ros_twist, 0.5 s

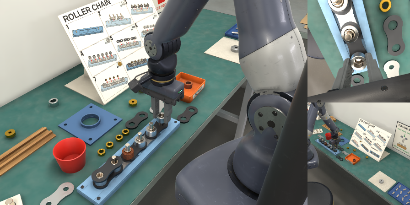R 369 75 52, -1 0 -100, 91 40 -1, 28. Base. Camera -181 417 593, 69 -40 -61, -50 -87 0

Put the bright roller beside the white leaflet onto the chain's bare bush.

twist: {linear: {x: 0.000, y: 0.000, z: -0.026}, angular: {x: 0.00, y: 0.00, z: 0.00}}
gripper: {position: 0.018}
cmd_vel: {linear: {x: 0.000, y: 0.000}, angular: {z: 0.000}}
